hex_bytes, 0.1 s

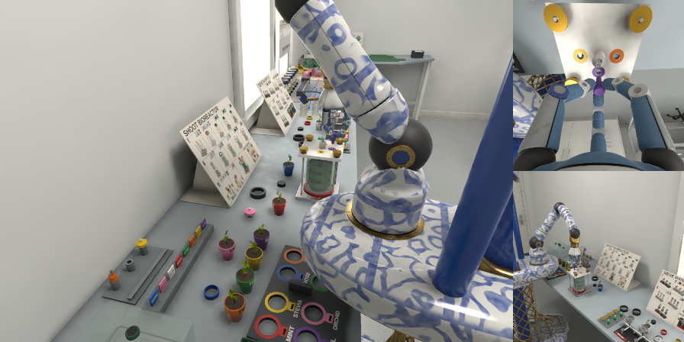R 239 369 912, 10 100 -1, 74 -6 67, 13, tips 0 -13 147, 13 8 146, -13 7 146. Base. Camera 602, -1 48 88, 100 2 0

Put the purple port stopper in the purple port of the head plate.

8057F783480B81B800FFF800800800800800800800800800800800800
